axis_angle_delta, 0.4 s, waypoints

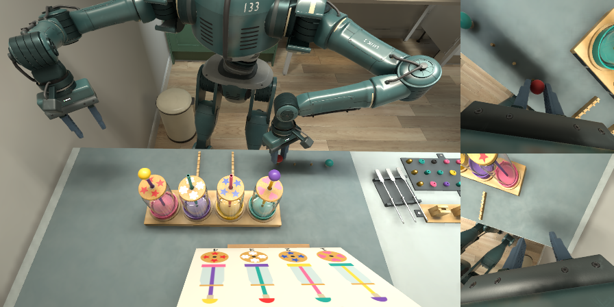R 481 -288 234, 12 13 -98, 71 -70 0, 48. L 337 232 68, 13 12 -98, 69 -72 0, 27. Base. Camera 770 156 726, -52 -11 -84, -24 97 2

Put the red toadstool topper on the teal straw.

right position: 0.0 0.0 0.0
left position: 8.7 -8.6 10.4; rotation: 0.68 0.55 -0.48 0.2; gripper: 1.7
base: 0.0 0.0 0.0
